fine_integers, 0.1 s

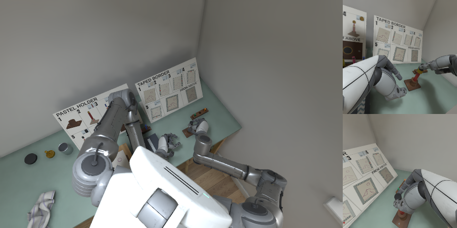R 551 -7 135, 32 59 -74, 88 -48 -1, 7, tips 16 34 134, 17 65 135, 7 48 68, -11 47 60. L 431 53 113, 49 -58 -64, -76 -64 0, 13, tips 15 -30 134, 17 -71 136, 7 -47 80, -11 -43 71. Base. Camera 57 -23 1139, 46 13 -88, 28 -96 0
55111,-656,13463,-22624,-13312,-8731,706,1578,3353,13381,1684,6511,13535,713,4847,6778,-1100,4678,6046,43106,5290,11271,23257,-10830,10843,1316,1514,-2975,13413,1676,-7146,13576,671,-4675,7984,-1072,-4319,7126,0,0,0

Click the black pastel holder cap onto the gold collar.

55109,-630,13614,-22617,-13307,-8745,769,1584,3282,13374,1706,6567,13513,703,4829,6769,-1098,4685,6047,43110,5297,11239,23257,-10832,10843,1298,1526,-2951,13416,1664,-7111,13572,629,-4617,7911,-1074,-4318,7136,-16,15,1
